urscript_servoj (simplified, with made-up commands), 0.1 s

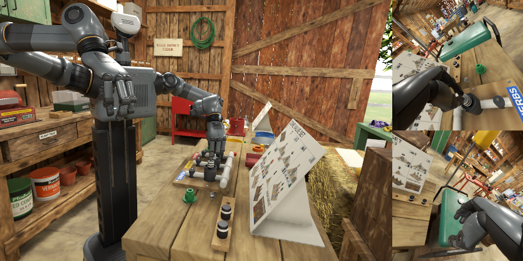R joints 99 89 -83 114 87 -61 42, 609 -246 336, 1 0 -100, 99 17 1, 39, tips 17 18 123, 26 75 124, 6 74 124, -13 40 67. L joints 26 67 -37 130 49 -61 34, 524 156 117, 2 -3 -100, -87 49 -3, 0, tips 16 -38 124, 24 -54 125, 6 -44 67, -13 -41 60. Torso joints 666. Base. Camera 1122 -434 431, -74 62 -25, 63 77 4
right: servoj([1.7198, 1.5461, -1.4464, 1.9923, 1.5214, -1.0668, 0.7279])
right: rq_move(150)
right: set_thumb([0.017, 0.018, 0.123])
right: set_index([0.026, 0.075, 0.124])
right: set_middle([0.006, 0.074, 0.124])
right: set_ring([-0.013, 0.040, 0.067])
left: servoj([0.4548, 1.1647, -0.6466, 2.2747, 0.8465, -1.0686, 0.6013])
left: rq_move(255)
left: set_thumb([0.016, -0.038, 0.124])
left: set_index([0.024, -0.054, 0.125])
left: set_middle([0.006, -0.044, 0.067])
left: set_ring([-0.013, -0.041, 0.060])
set_torso([0.666])
set_base([0.000, 0.000, 0.0000])

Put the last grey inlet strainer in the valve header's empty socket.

right: set_thumb([0.017, 0.019, 0.123])
right: set_index([0.026, 0.074, 0.124])
right: set_ring([-0.013, 0.040, 0.066])
left: servoj([0.4400, 1.1618, -0.6517, 2.2756, 0.8261, -1.0552, 0.6047])
left: set_thumb([0.017, -0.043, 0.122])
left: set_index([0.023, -0.048, 0.123])
set_base([0.000, 0.000, 0.0002])
